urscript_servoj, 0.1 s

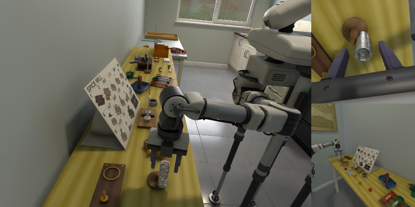R joints -89 102 82 77 80 101 -74, 625 443 956, -1 0 -100, -99 11 1, 60. Torso joints 547. Camera 664 874 1402, 1 -88 -48, -99 -6 8
servoj([-1.5448, 1.7826, 1.4278, 1.3453, 1.3959, 1.7602, -1.2964])
rq_move(116)
set_torso([0.547])

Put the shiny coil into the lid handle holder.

servoj([-1.5448, 1.7781, 1.4313, 1.3475, 1.3985, 1.7556, -1.2970])
